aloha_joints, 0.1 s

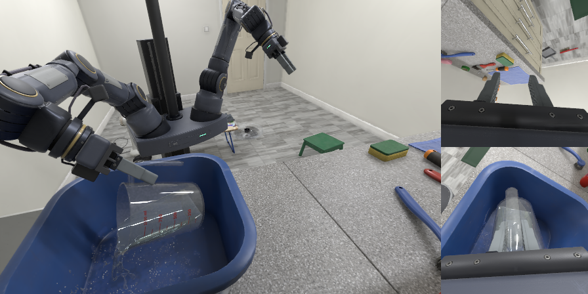R joints 17 53 10 31 14 91 62, 659 -271 178, 15 66 -74, 93 15 32, 22. L joints -61 -13 -44 114 -66 60 72, 442 326 254, 59 32 -74, -55 83 -8, 48. Torso joints 490. Camera 1020 -298 423, -76 41 -51, 51 86 -7
[-1.062, -0.225, -0.771, 1.986, -1.151, 1.044, 1.248, 0.44, 0.298, 0.929, 0.181, 0.538, 0.252, 1.596, 1.089, 0.20, 0.490]

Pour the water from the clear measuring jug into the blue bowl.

[-1.061, -0.225, -0.771, 1.987, -1.152, 1.044, 1.249, 0.44, 0.347, 0.943, 0.216, 0.532, 0.312, 1.601, 1.094, 0.00, 0.490]
